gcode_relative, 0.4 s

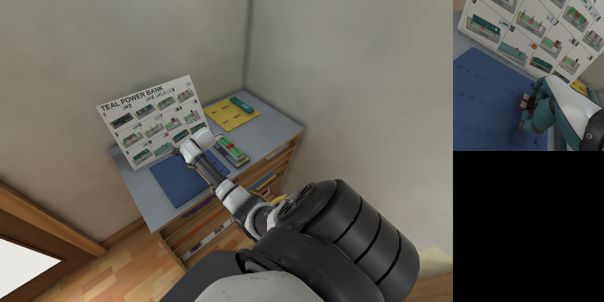R 543 -354 855, 0 1 -100, 97 -26 0, 20, tips 17 22 107, 17 70 108, 7 43 71, -10 40 63, -21 40 57. Base. Head -46 48. Camera 49 -60 1523, 46 -48 -75, -71 -70 0

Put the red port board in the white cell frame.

G91 G1 X0.6 Y-53.8 Z24.5 A2.8 B-1.0 C-25.9 S5.1
M100 (middle) 0.0 0.1 -3.7
M100 (ring) 0.1 -0.3 -2.5
M100 (little) 0.2 1.1 -2.8
